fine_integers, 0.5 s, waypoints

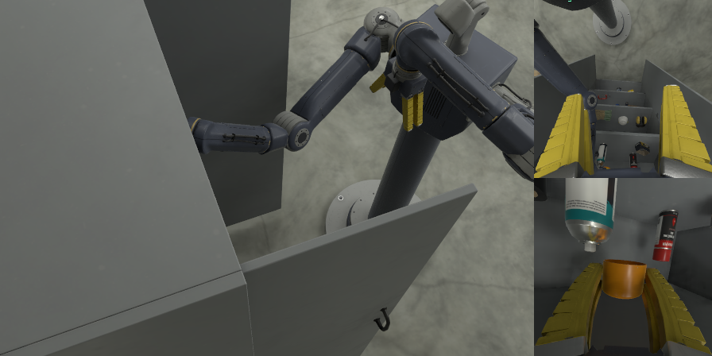R 976 -297 1304, 95 -5 -30, 6 100 0, 63. L 364 38 1448, 0 0 -100, 22 97 0, 110. Camera 1181 417 2621, -33 -34 -88, -72 70 0
97575,-29732,130445,536,18766,-377,6261,36352,3787,144790,-3555,-31213,42,11012

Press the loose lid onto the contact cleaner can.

97589,-30578,130445,566,18760,-406,5246,36336,3780,144794,-3560,-31210,33,11020
